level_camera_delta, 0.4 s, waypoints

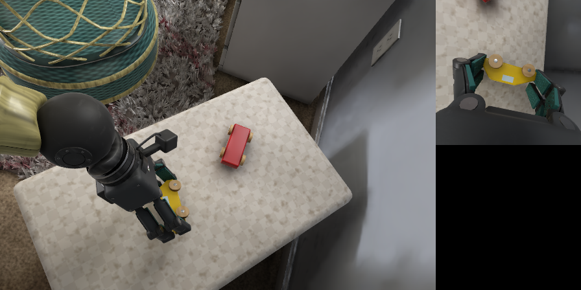R 7 551 132, 49 86 -15, 26 -31 -92, 89. Camera 1054, 15 90 41, 99 -17 0

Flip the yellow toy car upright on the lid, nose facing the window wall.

R494491500477490523491
